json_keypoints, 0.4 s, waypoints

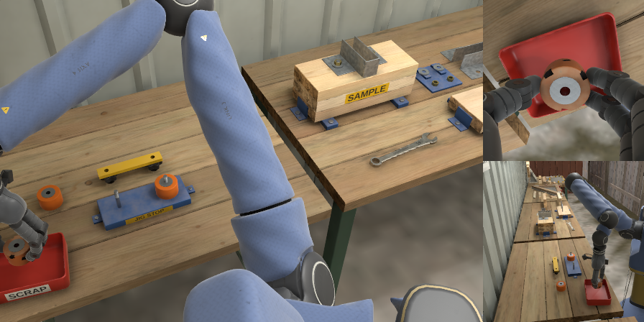R 666 -273 101, -1 -1 -100, -99 -12 1, 48, tips 0 -36 176, 15 35 177, -15 35 178. Base. Camera 63 290 1035, 14 -69 -71, -98 -20 0
{"arm": {"points": [666.3, -272.7, 220.6, 699.3, -269.4, 100.4, 631.9, -277.2, 100.8], "thumb": [0.0, -35.6, 175.9], "index": [15.2, 34.7, 177.5], "middle": [-15.2, 34.7, 177.8]}, "base": [0.0, 0.0, 0.000]}

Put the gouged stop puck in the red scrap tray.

{"arm": {"points": [664.6, -272.7, 213.6, 690.7, -269.4, 93.6, 638.4, -276.4, 93.6], "thumb": [0.0, -15.7, 169.9], "index": [15.2, 19.2, 173.6], "middle": [-15.2, 18.2, 173.8]}}
